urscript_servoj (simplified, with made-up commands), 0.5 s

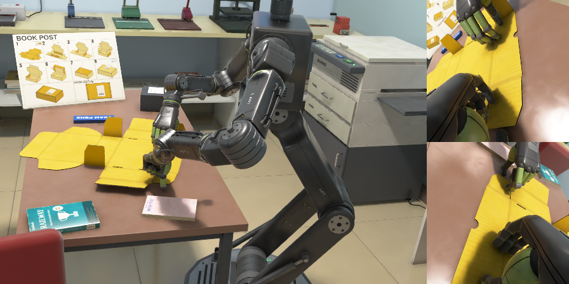R joints 24 31 -49 113 56 -71 -25, 337 -32 17, -3 0 -100, 18 98 -1, 44, tips 15 16 124, 21 76 125, 4 75 124, -13 78 122, -28 80 110. L joints 25 67 -61 116 77 -32 -36, 335 195 -2, 7 -7 -100, -35 93 -9, 26, tips 15 -18 106, 17 -75 107, 6 -43 74, -10 -40 66, -22 -39 59. Torso joints 433. Base. Camera 138 1577 762, 3 -91 -40, -100 -6 8
right: servoj([0.4154, 0.5333, -0.8543, 1.9723, 0.9737, -1.2308, -0.4345])
right: rq_move(137)
right: set_thumb([0.015, 0.016, 0.124])
right: set_index([0.021, 0.076, 0.125])
right: set_middle([0.004, 0.075, 0.124])
right: set_ring([-0.013, 0.078, 0.122])
right: set_little([-0.028, 0.080, 0.110])
left: servoj([0.4296, 1.1724, -1.0652, 2.0266, 1.3389, -0.5671, -0.6303])
left: rq_move(187)
left: set_thumb([0.015, -0.018, 0.106])
left: set_index([0.017, -0.075, 0.107])
left: set_middle([0.006, -0.043, 0.074])
left: set_ring([-0.010, -0.040, 0.066])
left: set_little([-0.022, -0.039, 0.059])
set_torso([0.433])
set_base([0.000, 0.000, 0.0000])

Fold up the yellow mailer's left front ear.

right: servoj([0.3988, 0.5339, -0.8655, 1.9392, 0.9713, -1.2119, -0.4607])
right: rq_move(123)
right: set_thumb([0.014, 0.017, 0.125])
right: set_index([0.021, 0.080, 0.126])
right: set_middle([0.004, 0.083, 0.127])
left: servoj([0.2852, 1.2081, -0.9985, 2.0049, 1.7728, -0.3265, -1.0913])
left: rq_move(186)
left: set_thumb([0.017, -0.019, 0.106])
left: set_little([-0.021, -0.039, 0.059])
set_torso([0.432])
set_base([0.000, 0.000, 0.0001])
